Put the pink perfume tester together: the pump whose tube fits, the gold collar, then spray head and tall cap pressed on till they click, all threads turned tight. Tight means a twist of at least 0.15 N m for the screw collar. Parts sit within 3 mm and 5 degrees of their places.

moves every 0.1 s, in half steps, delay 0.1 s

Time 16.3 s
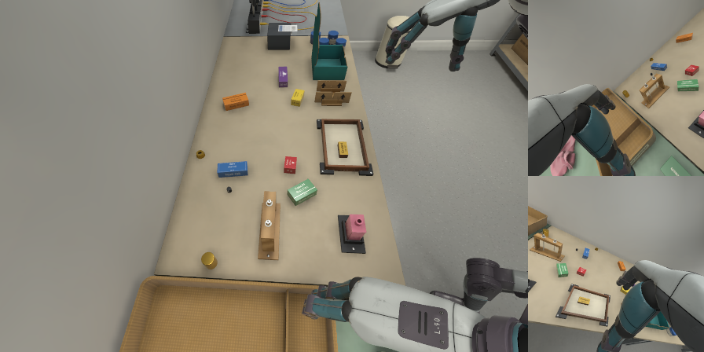C556 R593591395500600500406500534119t521486652i530630654m506630655e700594442 L532606259500600500594500467119t522514652i530370654m506370654e585607153

hold
B504500500
B516500500
B531500500
B545500500
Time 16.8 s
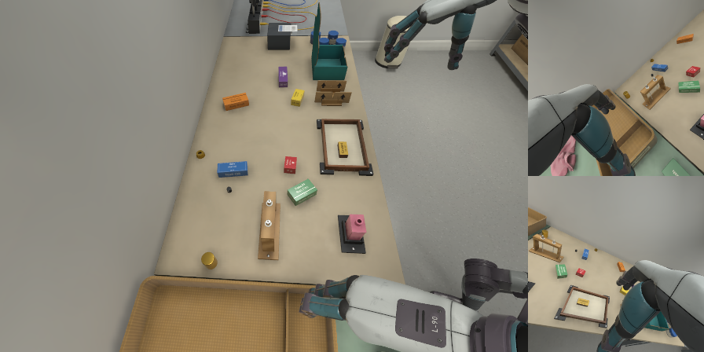C556 R592590395499600500406499534119t521486652i530630654m506630655e697594443 L530605259499600500594501467119t522514652i530370654m506370654e582607154

B554500501
B558500501
B557500501
B551500500
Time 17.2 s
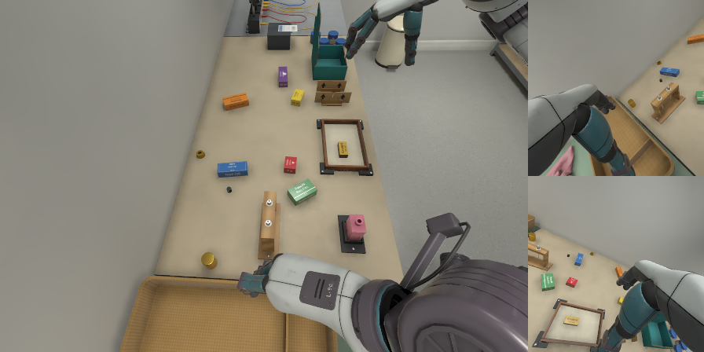C556 R567591404500600500406500534119t521486652i530630654m506630655e677594450 L505607268500600500594500467119t522514652i530370654m506370654e562607161

B541500500
B527500500
B511500500
hold
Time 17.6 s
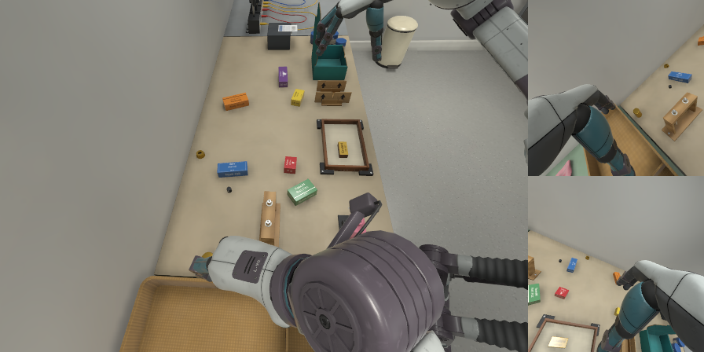C556 R551592409500600500406501534119t521486652i530630654m506630655e659594457 L490607273501600500594499467119t522514652i530370654m506370654e545607167

hold
hold
hold
hold
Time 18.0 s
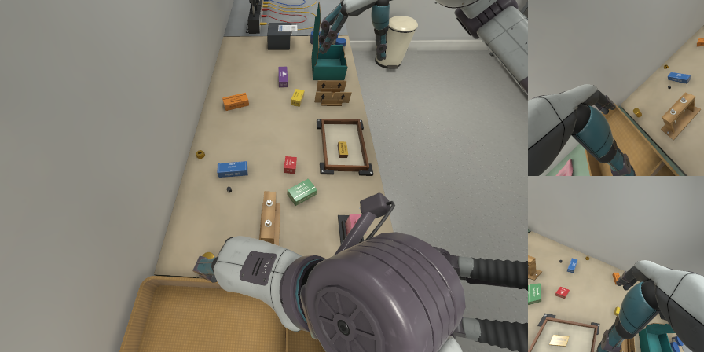C556 R553590408499600500406500534119t521486652i530630654m506630655e659594457 L492606272500600500594500467119t522514652i530370654m506370654e545606167

hold
hold
hold
hold
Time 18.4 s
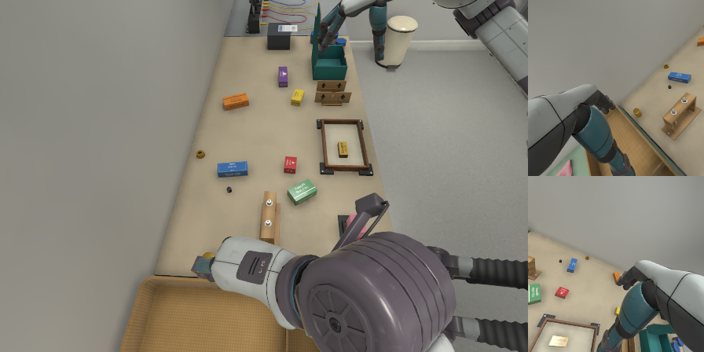C556 R553591409500600500406500534119t521486652i530630654m506630655e659594457 L492606273500600500594500467119t522514652i530370654m506370654e545607167

hold
Li499500500m500506500
Li496500500m500535495
Li494500499m501565470
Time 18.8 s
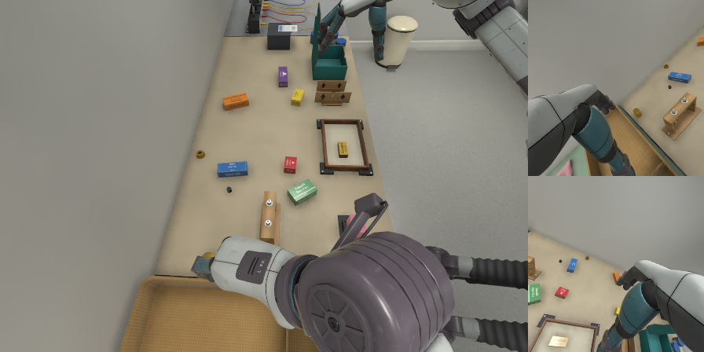C556 R553591409500600500406500534119t521486652i530630654m506630655e659594457 L491606273500600500594500467119t522514652i529370654m506374654e545607167

Li493500499m502563449
Lm503537447
Lm502512468
Lm501503487
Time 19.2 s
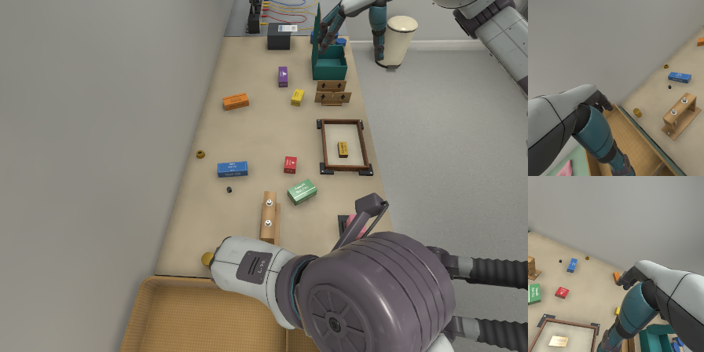C556 R553591409500600500406500534119t521486652i530630654m506630655e659594457 L491606273500600500594500467086t522514652i522371653m508444600e545607167

Lm500501496
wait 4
Ri501500500m501500500
Ri503500500m502500500
Rm503500500
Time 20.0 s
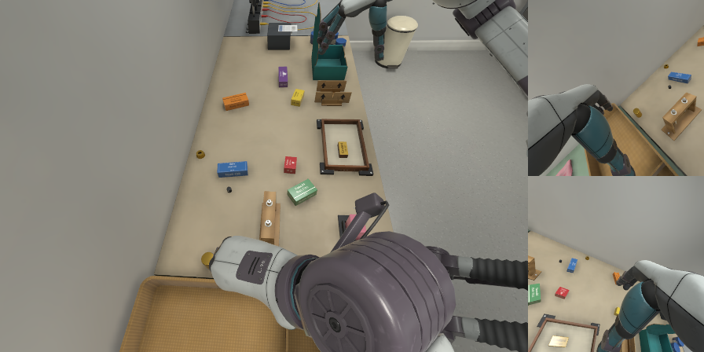C556 R553591409500600500406500534119t521486652i530629654m506630655e659594457 L491606273500600500594500467085t522514652i522370653m508445593e545607167

Ri503501500
hold
hold
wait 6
L502502512500506500500t500498501i500509502
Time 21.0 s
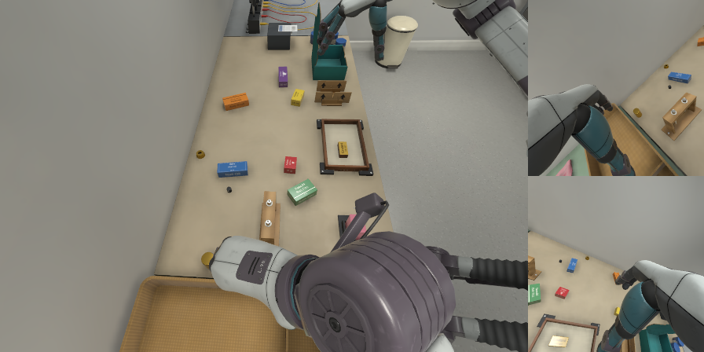C556 R553591409500600500406500534119t521486652i534630654m509630655e659594457 L491606273500600500594500467085t522514652i522370653m508445593e545607167

L502508526500512500500t500495501i500513502
L502516548500522500500t500492501i500514501
L504520572500532500500t500489501i500512500
L506526594500542500500t500488501i500510500
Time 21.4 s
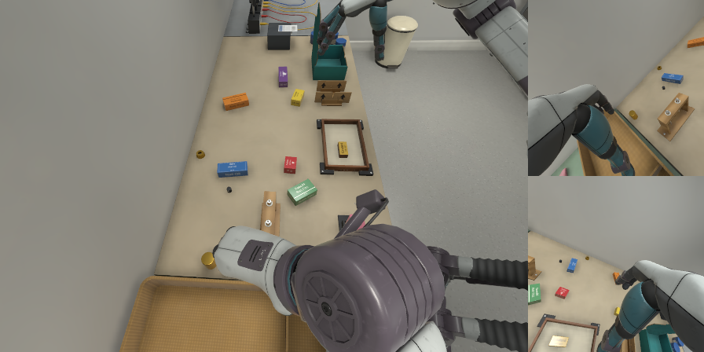C556 R553591409500600500406500534119t521486652i534630654m509630655e659594457 L492608278500600500591500459075t522510653i522383655m508445593e543608170

L509532608500550500500i500510498e464518559
L510534614500554500500t499495499i500511493e461518570
L508532614502554500500t499494499i501510487e462522574
L508534614502554500500t500491500i503509484
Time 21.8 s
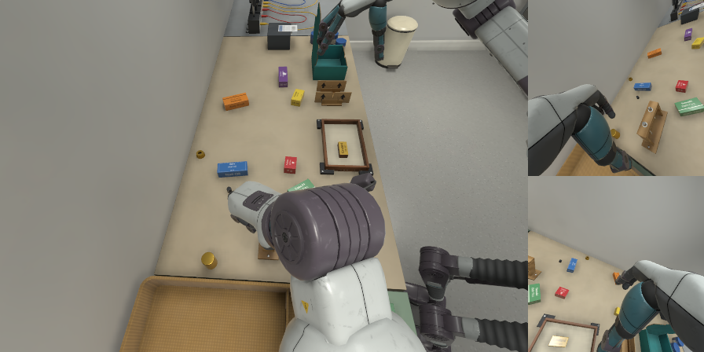C556 R553591409500600500406500534119t521486652i534630654m509630655e659594457 L493614300500600499571499430055t522498654i522398652m508445593e535612183

L509538610502552500500t501492498i503509488
L508546592502546500500t501491492i502509494
L506550568502538500500t502489484i501510498
L502544536502526500500t502489482i501505500
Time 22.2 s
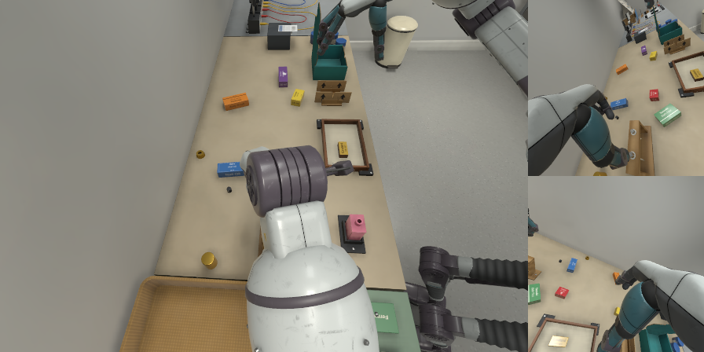C556 R553591409500600500406500534119t521486652i534630654m509630655e659594457 L495622323500600499540499408038t522487651i525410636m508445593e527618200

L500532512502512500500t501490487i500505500
L500516500502504500500t500491494i500504500
Lt500491498
Lt500493500
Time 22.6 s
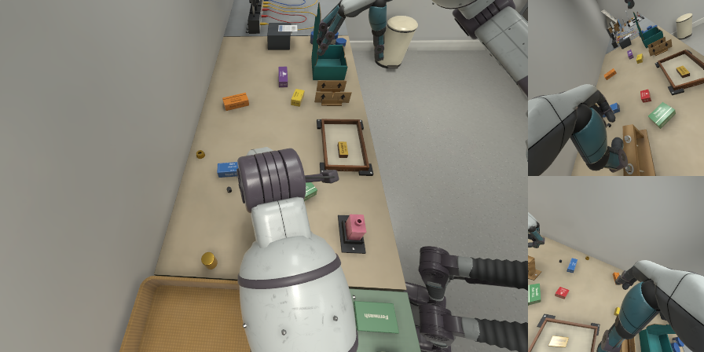C556 R553591409500600500406500534119t521486652i534630654m509630655e659594457 L495630328500600500528500404021t524473634i526418635m508445593e527623204

Lt500497500
Lt500498500
Lt500498500
L500500500t501500500i500502500
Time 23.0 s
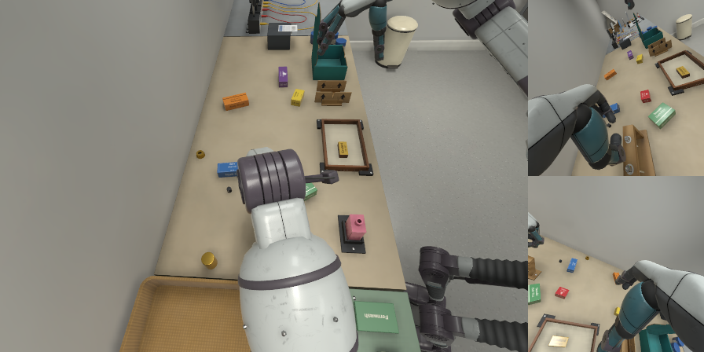C556 R553591409500600500406500534119t521486652i534630654m509630655e659594457 L495630328500600500528500404013t524466633i526420635m508445593e527623204

Lt501497499i501504499m500500497
L500502500t500498500i500499500m500501500
L500510500i500499500m500500501e501498496
L500522498
L499540496
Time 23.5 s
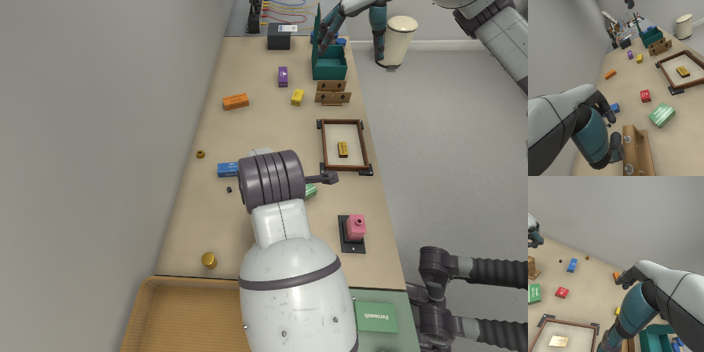C556 R553591409500600500406500534119t521486652i534630654m509630655e659594457 L495630328500600500528500404010t524464633i526420635m508446592e527622203

L497556496
L498556498
L500544498
L500532500
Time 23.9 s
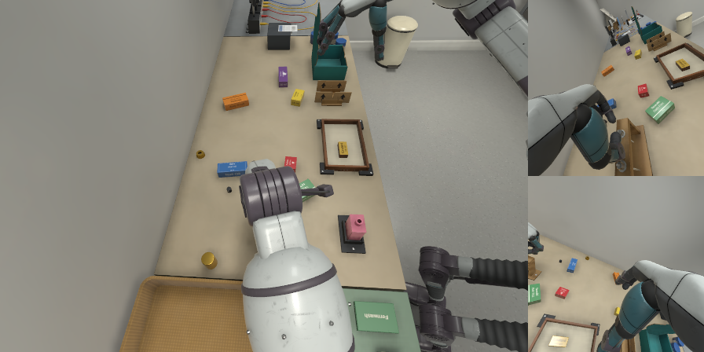C556 R553591409500600500406500534119t521486652i534630654m509630655e659594457 L495641328500600500528500404010t524464633i526420635m508445593e528628201

L500522500
L500518500
L500516500
hold
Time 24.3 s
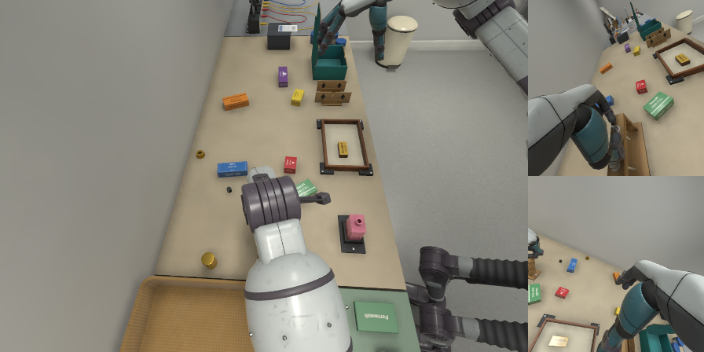C556 R553591409500600500406500534119t521486652i534630654m509630655e659594457 L495646328500600500528500404010t524464633i526420634m508445593e529630200

Li499499501
L500512500
Li499499502
R496502501t500501501i500498501m500498500 Li500500502
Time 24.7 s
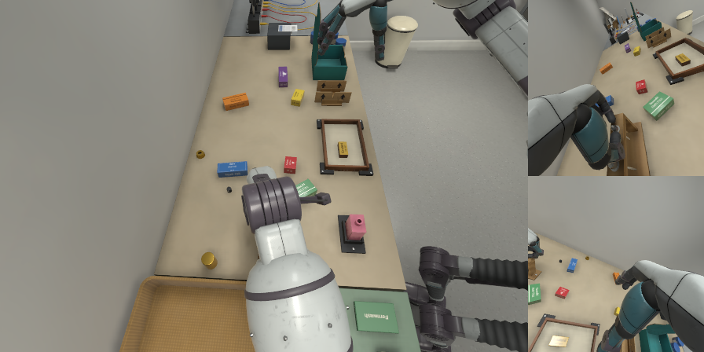C556 R553591409500600500406500534119t521486652i534630654m509630655e659594457 L495646328500600500528500404010t524463633i526420634m508445593e529631200

R487506498500502500500t500505501i500495501m500495500 L500506500t500496500i500503501
R473514497500506500500t500508501i500491501m500492500 L500502500i500504501
R448526493500512502500t500510501i500491500m500490500 Lt500496500
R427536488500518502500t500510500i500493499m500489500 L500502498t500497500i500504501
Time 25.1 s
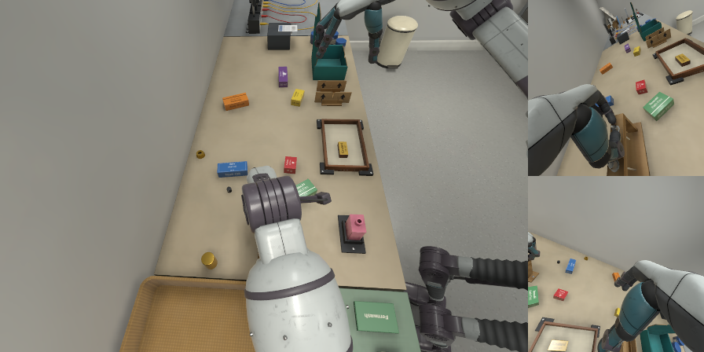C556 R549592408499600500407500537109t522493653i534621656m509624654e657594456 L495646328500600500528500404005t524460633i526423635m508445593e529631200

R408546484500522502500t500510500i500493499m500489500 Lt500502500i500504501
R395552482501526504500t500511500i500492500m500489500e415504478 Li500504501
R391554482501526506500t500511500i500490500m500489500e412504473 Li500505500
R391554482501526506500t500511500i500489500m500489500e411506469 Li500505500
